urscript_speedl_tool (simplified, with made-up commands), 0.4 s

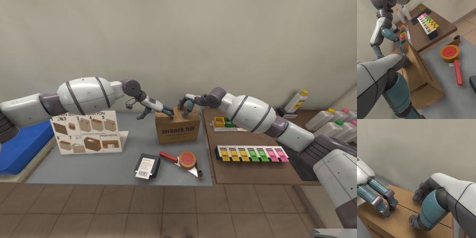R 26 522 584, -50 87 -6, -29 -10 95, 41, tips 22 28 152, 33 89 154, 10 91 155. L -142 539 522, -10 99 5, -98 -10 -15, 119, tips 21 44 130, 30 -159 130, 5 -160 132. Base. Head 0 46. Camera 1534, 0 72 70, 100 0 0

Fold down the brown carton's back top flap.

right: speedl(in_tool([-0.001, 0.001, 0.003, 0.04, 0.01, 0.02]), a=5)
right: rq_move(219)
right: set_thumb([0.004, 0.030, -0.006])
right: set_index([-0.001, -0.015, -0.004])
right: set_middle([0.001, 0.006, -0.003])
left: speedl(in_tool([0.000, 0.000, 0.000, 0.00, 0.00, 0.00]), a=5)
left: rq_move(0)
left: set_thumb([0.000, 0.000, 0.000])
left: set_index([0.000, 0.000, 0.000])
left: set_middle([0.000, 0.000, 0.000])
set_base([0.000, 0.000, 0.000])
set_head([0.00, 0.00])
